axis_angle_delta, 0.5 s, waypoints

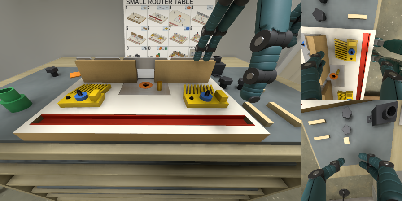R 470 -364 141, 0 0 -100, 100 -9 0, 34, tips 0 -26 145, 12 25 146, -12 25 147. L 364 -120 119, 1 1 -100, -100 1 -1, 126, tips 0 75 145, 12 -74 147, -12 -74 146. Base. Head 0 38. Camera 189 0 180, 79 0 -62, 0 -100 0

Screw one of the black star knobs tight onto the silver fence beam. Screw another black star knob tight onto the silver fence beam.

right position: 0.1 9.1 -3.0; gripper: 3.4; thumb: 0.0 0.0 0.0; index: 0.0 0.0 0.0; middle: 0.0 0.0 0.0
left position: 2.0 4.9 3.3; rotation: -0.01 0.01 1.00 28.8; gripper: 10.8; thumb: 0.0 -1.3 0.0; index: 0.0 1.2 0.0; middle: 0.0 1.3 0.0
base: 0.0 0.0 0.0
